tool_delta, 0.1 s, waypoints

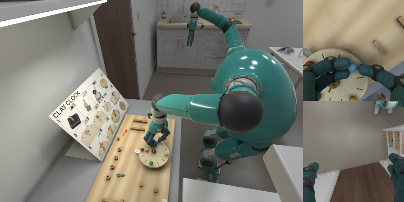R 312 382 1286, 0 100 0, -37 0 -93, 126, tips 0 -75 146, 12 74 147, -12 74 147. L 10 602 461, -8 100 -5, 87 9 48, 13, tips 0 16 129, 12 -14 130, -12 -14 131. Base. Camera 645, -2 61 80, 100 3 0

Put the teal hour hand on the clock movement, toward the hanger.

R500500500 L500500500500500500503t500501500i500498500m500498500 B500500500
